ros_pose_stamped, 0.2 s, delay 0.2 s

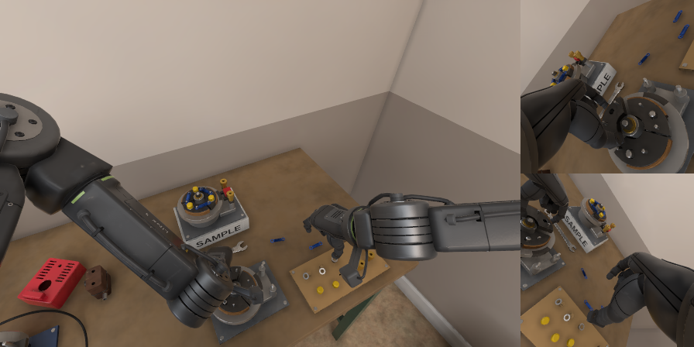R 397 -135 177, 11 -8 -99, 80 59 4, 39, tips 13 4 104, 13 74 105, 5 37 63, -8 33 55, -18 33 50. L 370 63 89, 0 0 -100, -100 0 0, 28, tips 12 -11 104, 13 -65 105, 5 -37 53, -8 -36 48, -18 -35 43. Base. Camera 136 -4 611, 73 -2 -68, -3 -100 0
right_pose: {position: {x: 0.3966, y: -0.1354, z: 0.1770}, orientation: {x: 0.451, y: 0.890, z: -0.012, w: 0.066}}
right_gripper: {position: 0.0392}
right_thumb: {thumb_x: 0.0130, thumb_y: 0.0037, thumb_z: 0.1044}
right_index: {index_x: 0.0127, index_y: 0.0744, index_z: 0.1051}
right_middle: {middle_x: 0.0052, middle_y: 0.0366, middle_z: 0.0625}
right_ring: {ring_x: -0.0079, ring_y: 0.0334, ring_z: 0.0551}
right_little: {little_x: -0.0180, little_y: 0.0327, little_z: 0.0499}
left_pose: {position: {x: 0.3698, y: 0.0629, z: 0.0894}, orientation: {x: -0.707, y: 0.707, z: 0.002, w: 0.001}}
left_gripper: {position: 0.0281}
left_thumb: {thumb_x: 0.0118, thumb_y: -0.0105, thumb_z: 0.1044}
left_index: {index_x: 0.0127, index_y: -0.0650, index_z: 0.1053}
left_middle: {middle_x: 0.0053, middle_y: -0.0374, middle_z: 0.0530}
left_ring: {ring_x: -0.0082, ring_y: -0.0356, ring_z: 0.0475}
left_little: {little_x: -0.0182, little_y: -0.0347, little_z: 0.0430}
base: {forward: 0.0000, left: 0.0000, turn_left: 0.000}

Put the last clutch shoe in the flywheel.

right_pose: {position: {x: 0.3967, y: -0.1352, z: 0.1773}, orientation: {x: 0.451, y: 0.890, z: -0.012, w: 0.066}}
right_thumb: {thumb_x: 0.0130, thumb_y: 0.0039, thumb_z: 0.1045}
right_index: {index_x: 0.0127, index_y: 0.0746, index_z: 0.1051}
right_middle: {middle_x: 0.0052, middle_y: 0.0368, middle_z: 0.0619}
right_ring: {ring_x: -0.0079, ring_y: 0.0336, ring_z: 0.0549}
right_little: {little_x: -0.0179, little_y: 0.0326, little_z: 0.0496}
left_pose: {position: {x: 0.3699, y: 0.0631, z: 0.0827}, orientation: {x: -0.707, y: 0.707, z: 0.002, w: 0.001}}
left_gripper: {position: 0.0125}
left_thumb: {thumb_x: 0.0126, thumb_y: -0.0236, thumb_z: 0.1032}
left_index: {index_x: 0.0140, index_y: -0.0538, index_z: 0.1038}
left_middle: {middle_x: 0.0053, middle_y: -0.0369, middle_z: 0.0536}
left_ring: {ring_x: -0.0082, ring_y: -0.0357, ring_z: 0.0474}
left_little: {little_x: -0.0180, little_y: -0.0347, little_z: 0.0429}
base: {forward: 0.0001, left: 0.0000, turn_left: 0.000}
